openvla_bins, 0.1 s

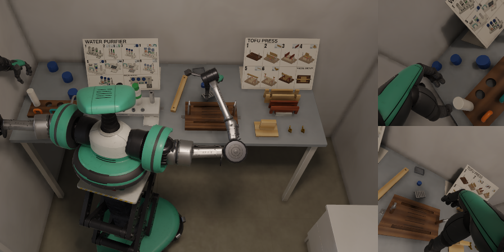R 100 -176 1655, -1 59 80, 28 -77 57, 96, tips 15 -12 123, 21 106 124, 4 106 125, -13 107 122, -28 104 102. L -850 -253 1791, -1 60 80, -29 76 -58, 46, tips 15 -16 124, 23 -77 126, 7 -77 125, -10 -40 66, -21 -39 60. Base. Camera 1533, 1 -59 -80

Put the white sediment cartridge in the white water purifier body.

128 128 128 128 128 128 255 128 128 128 128 128 128 128 128 128 128 128 128 128 128 128 128 135 138 128 128 128 123 128 128 128 128 128 128 128 128 128 128 128 128 128 128 128 128 128 128
